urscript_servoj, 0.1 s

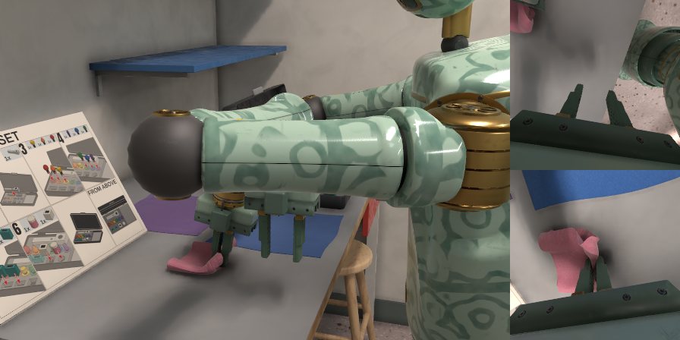R joints 90 21 -92 100 -145 101 -40, 511 -46 15, 18 0 -98, -98 0 -18, 6. L joints 106 27 -94 131 123 -105 47, 354 73 102, 1 1 -100, -100 0 -1, 42. Torso joints 221. Base. Camera 135 863 469, 30 -91 -27, -95 -31 -1
servoj([1.5781, 0.3587, -1.6093, 1.7482, -2.5293, 1.7653, -0.7024]) # right
rq_move(240) # right
servoj([1.8480, 0.4723, -1.6414, 2.2869, 2.1384, -1.8311, 0.8165]) # left
rq_move(158) # left
set_torso([0.221])
set_base([0.000, 0.000, 0.0000])

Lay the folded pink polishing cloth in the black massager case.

servoj([1.6085, 0.3567, -1.5978, 1.7421, -2.4999, 1.7889, -0.7164]) # right
servoj([1.8489, 0.4722, -1.6412, 2.2879, 2.1389, -1.8311, 0.8176]) # left
